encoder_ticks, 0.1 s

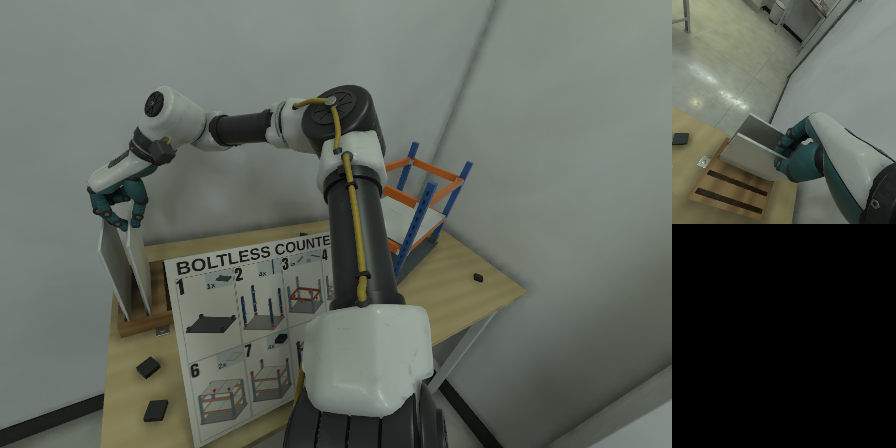R joints -16 122 76 -19 53 111, 539 -433 214, -3 -3 -100, 77 64 -4, 1, tips 15 38 124, 23 52 125, 6 55 126, -10 41 61, -20 36 57. Torso joints 185. Base. Head -76 29. Camera 113 -93 555, 10 -85 -52, -95 -23 20
1865,3440,2909,1837,2651,3309,1,15,38,124,23,52,125,6,55,126,-10,41,61,-20,36,57,185,0,0,2048,1178,2382

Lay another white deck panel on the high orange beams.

1885,3453,2897,1835,2678,3325,0,17,51,119,22,48,123,5,47,122,-10,41,61,-19,36,57,185,0,0,2048,1179,2383
